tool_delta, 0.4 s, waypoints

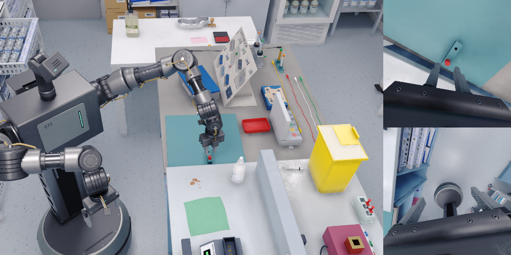R -279 1278 782, 0 100 0, -74 0 -68, 110. L 143 1446 1243, 0 100 0, 92 0 40, 32. Base. Camera 1532, 3 72 69, 100 -4 0

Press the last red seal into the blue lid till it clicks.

R500500500 L499501512500500500500 B500500500
